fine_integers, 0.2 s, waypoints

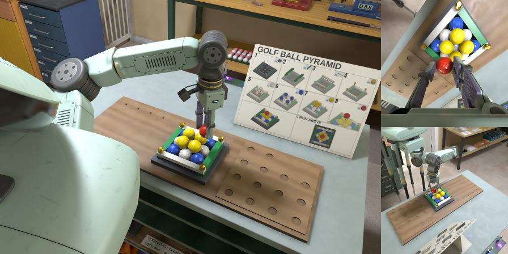R 611 -218 151, 0 -1 -100, 86 51 0, 38. Base. Camera -50 -296 703, 75 14 -64, 22 -98 4
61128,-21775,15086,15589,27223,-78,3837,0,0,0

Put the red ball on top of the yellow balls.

62259,-18247,14886,15616,27276,-7,2969,6,0,-1
